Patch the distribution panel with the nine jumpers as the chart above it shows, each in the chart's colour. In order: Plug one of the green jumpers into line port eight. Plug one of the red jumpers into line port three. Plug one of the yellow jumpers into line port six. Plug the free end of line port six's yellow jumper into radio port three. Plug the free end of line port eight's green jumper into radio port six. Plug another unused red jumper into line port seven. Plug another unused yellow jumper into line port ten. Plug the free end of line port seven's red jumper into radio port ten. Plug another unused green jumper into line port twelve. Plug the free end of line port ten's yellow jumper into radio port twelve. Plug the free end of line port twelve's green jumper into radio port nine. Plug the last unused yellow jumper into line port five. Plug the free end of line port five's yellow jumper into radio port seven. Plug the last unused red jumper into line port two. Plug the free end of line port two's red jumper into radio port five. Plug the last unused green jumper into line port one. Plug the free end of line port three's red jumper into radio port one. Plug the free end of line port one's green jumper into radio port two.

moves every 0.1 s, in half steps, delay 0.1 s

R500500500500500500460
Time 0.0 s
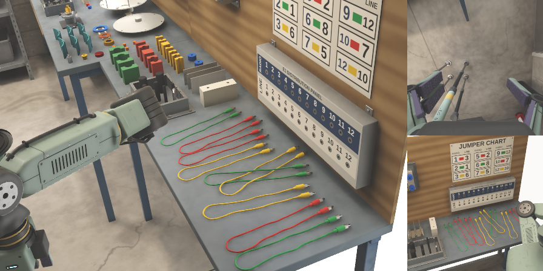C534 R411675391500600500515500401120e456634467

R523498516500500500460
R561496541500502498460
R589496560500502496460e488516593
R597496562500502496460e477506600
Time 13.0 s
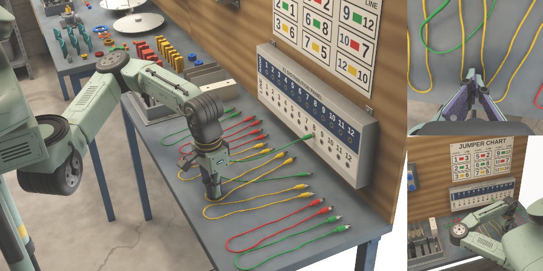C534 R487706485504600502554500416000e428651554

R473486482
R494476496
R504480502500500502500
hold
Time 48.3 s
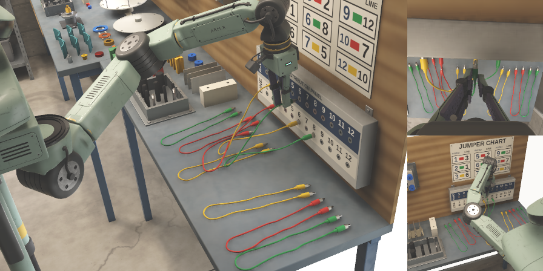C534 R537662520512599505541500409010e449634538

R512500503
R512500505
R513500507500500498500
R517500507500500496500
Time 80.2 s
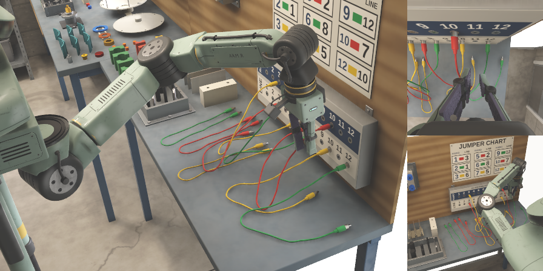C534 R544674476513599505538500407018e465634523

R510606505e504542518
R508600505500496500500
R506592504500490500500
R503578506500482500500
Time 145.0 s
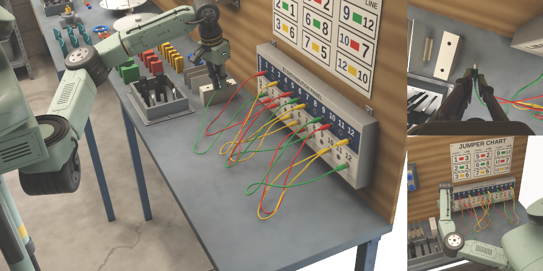C534 R498675583512599509562500421010e408645557

R508404473
R526416454500508502500
R539434437500516502500
R551458424500520502500e546474482
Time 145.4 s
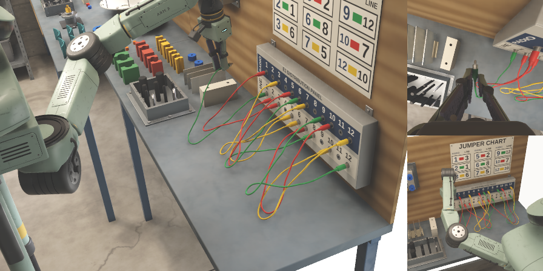C534 R503660575511599508558500418010e415636553

R557476417500522500500e546480482
R561492417500522500500e550488482
R563500419498520500500
R558508433498518500500
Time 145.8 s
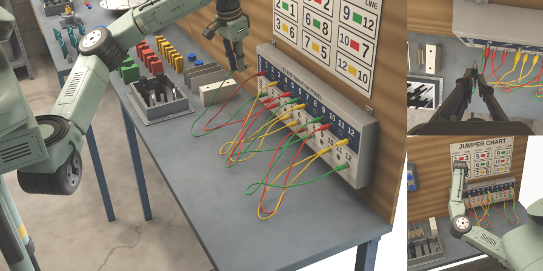C534 R515657558511599506545500411010e426633549

R548514452500512500500
R536524479500506498500
R526530496
R513522507
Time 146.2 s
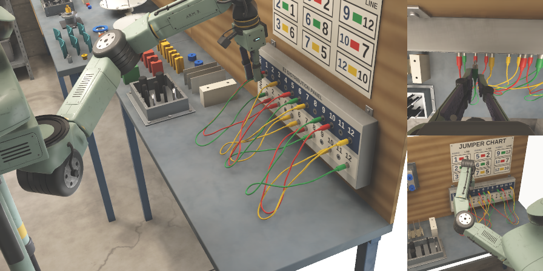C534 R523661552512599505539500408010e432635548

R506508504500500500500
hold
hold
hold
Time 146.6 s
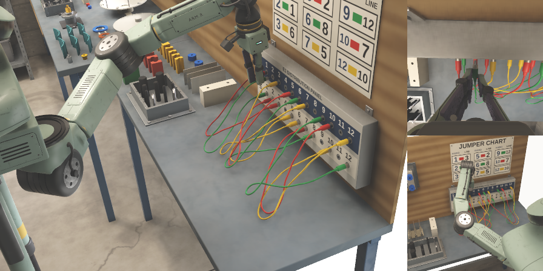C534 R524662552512599505539500408010e433636548

R500500500
hold
hold
R504500500
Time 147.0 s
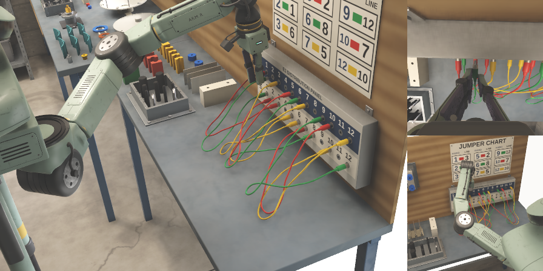C534 R524662552512599505539500408010e433636548

R508500503
R510500503
R512498505
R514500505e509494493
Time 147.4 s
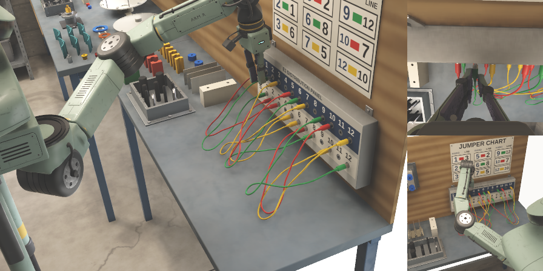C534 R526662553512599505539500408010e435636547

R517500507502500496500
R517500507
R519502508502500494500
R519502508
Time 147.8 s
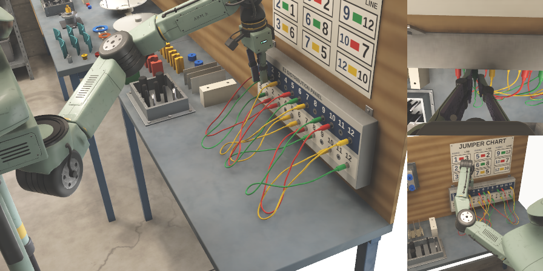C534 R527662554512599505539500408010e437635546

R515502507502500494500
R510502505
R504500502500500496500
R500500500500500498500
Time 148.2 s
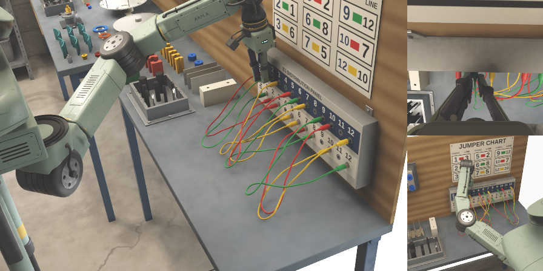C534 R528662554513599505539500408010e436636546

R496498498500500500500
hold
hold
R496498498500500502510
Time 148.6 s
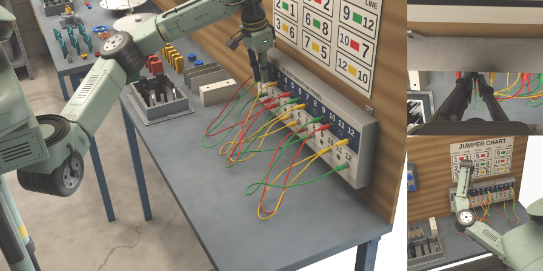C534 R528662554513599505539500408010e436636546

R496498498500500502507
R498498498500500500500
hold
R494494499
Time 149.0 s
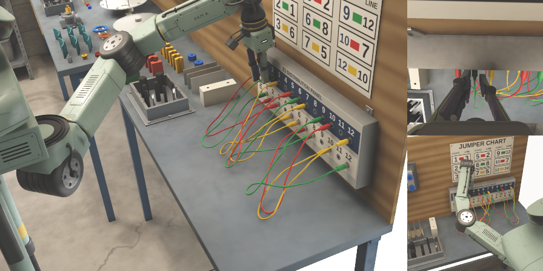C534 R527662553512599505539500408018e436635546

R475468492
R452446480500500500540
R428446470500500500540e439470511
R413460465500500500540e422478518
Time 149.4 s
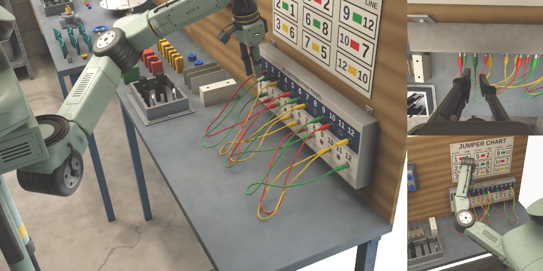C534 R516653549513599506539501408027e429632548

R403468462498502500540e416484519
R401468460498502500540e418490515
R401466460498502502540e423488510
R415470465500502502540e435490505
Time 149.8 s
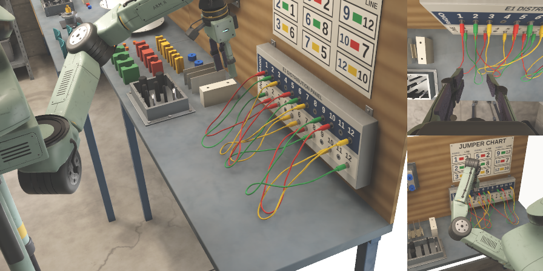C534 R498647542514599506538500408057e411629551

R450482480500500502532
hold
hold
hold
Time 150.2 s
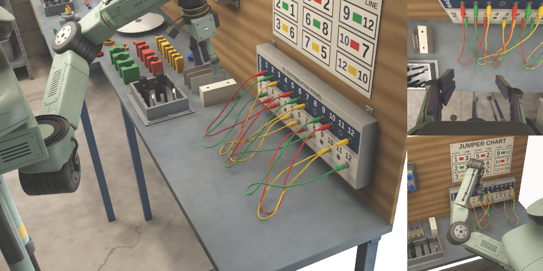C534 R492645539513599506538500408089e407628551

hold
hold
hold
hold
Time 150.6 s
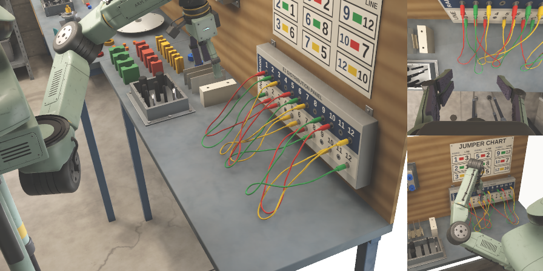C534 R492645539513599506538500408089e407628551

hold
hold
hold
hold
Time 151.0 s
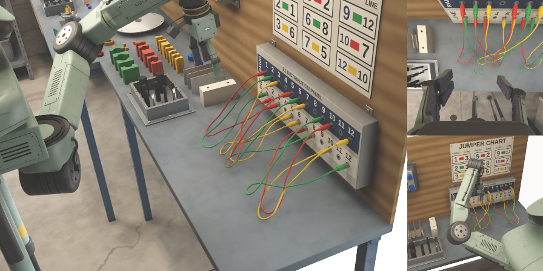C534 R492645539513599506538500408089e407628551

done
